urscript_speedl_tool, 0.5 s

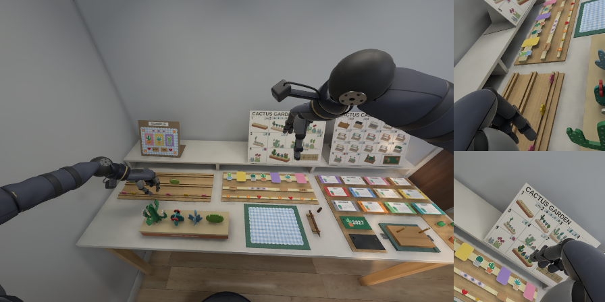R 184 261 339, 0 100 0, 8 0 100, 96, tips 15 -12 123, 21 106 124, 4 106 125, -13 107 122, -28 104 102. L -330 584 393, 15 98 -14, -82 4 -58, 6, tips 15 -32 125, 16 -61 126, 7 -43 74, -10 -40 66, -22 -39 60. Base. Head 5 41. Camera 728, 0 66 75, 100 0 0

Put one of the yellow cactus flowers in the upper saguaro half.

speedl(in_tool([0.000, 0.000, 0.000, 0.00, 0.00, 0.00]), a=5) # right
rq_move(0) # right
set_thumb([0.000, 0.000, 0.000]) # right
set_index([0.000, 0.000, 0.000]) # right
set_middle([0.000, 0.000, 0.000]) # right
set_ring([0.000, 0.000, 0.000]) # right
set_little([0.000, 0.000, 0.000]) # right
speedl(in_tool([-0.023, -0.079, 0.041, 0.08, -0.03, -0.69]), a=5) # left
rq_move(241) # left
set_thumb([0.000, 0.000, 0.000]) # left
set_index([0.000, 0.000, 0.000]) # left
set_middle([0.000, 0.000, 0.000]) # left
set_ring([0.000, 0.000, 0.000]) # left
set_little([0.000, 0.000, 0.000]) # left
set_base([0.000, 0.000, 0.000])
set_head([0.00, 0.00])
